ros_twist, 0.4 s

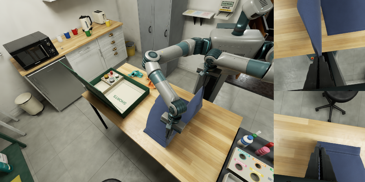R 719 -318 174, 19 -8 -98, -38 -92 0, 4. L 319 -138 287, -19 8 -98, -38 -92 0, 2. Base. Camera 1066 -314 978, -61 -29 -74, -32 94 -11

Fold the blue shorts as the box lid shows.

right_twist: {linear: {x: -0.008, y: -0.022, z: 0.002}, angular: {x: 0.00, y: 0.00, z: 0.00}}
right_gripper: {position: 0.002}
left_twist: {linear: {x: -0.014, y: -0.036, z: 0.001}, angular: {x: 0.00, y: 0.00, z: 0.00}}
left_gripper: {position: 0.000}
cmd_vel: {linear: {x: 0.000, y: 0.000}, angular: {z: 0.000}}
